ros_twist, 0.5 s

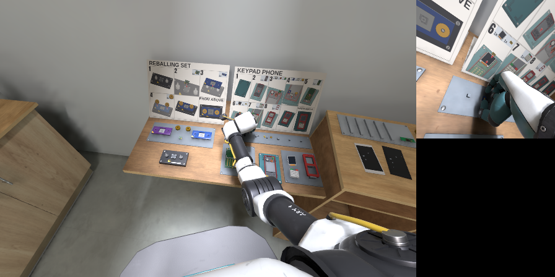R 605 -310 4, 0 0 -100, 81 -58 0, 8, tips 17 30 106, 18 64 108, 7 43 74, -10 40 66, -21 39 59. Base. Camera 67 -19 701, 61 -12 -78, -20 -98 0

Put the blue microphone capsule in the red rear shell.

twist: {linear: {x: -0.001, y: 0.000, z: -0.007}, angular: {x: 0.00, y: 0.00, z: 0.00}}
gripper: {position: 0.009}
thumb: {thumb_x: 0.000, thumb_y: 0.000, thumb_z: 0.000}
index: {index_x: 0.000, index_y: 0.000, index_z: 0.000}
middle: {middle_x: 0.000, middle_y: 0.000, middle_z: 0.000}
ring: {ring_x: 0.000, ring_y: 0.000, ring_z: 0.000}
little: {little_x: 0.000, little_y: 0.000, little_z: 0.000}
cmd_vel: {linear: {x: 0.000, y: 0.000}, angular: {z: 0.000}}
